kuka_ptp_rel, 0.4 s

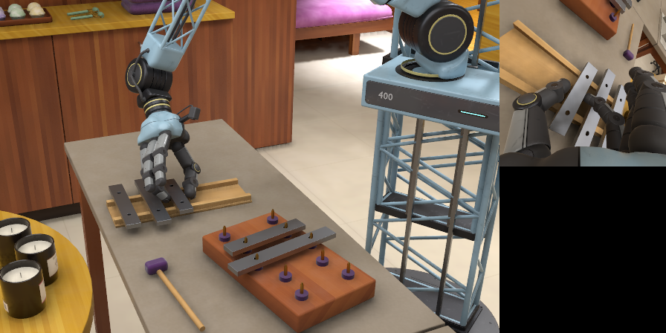R joints 45 50 -5 102 -121 -63 81, 609 -327 43, 40 63 -66, 88 -8 47, 102, tips 0 -35 176, 30 90 178, 0 90 178, -30 13 178. Torso joints 537. Camera 1542 512 682, -74 -52 -43, -57 82 0

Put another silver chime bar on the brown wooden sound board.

GRIP(100.0)
SET_thumb({thumb_x 0.0, thumb_y 1.5, thumb_z 0.5})
SET_ring({ring_x 0.0, ring_y -15.9, ring_z -6.9})
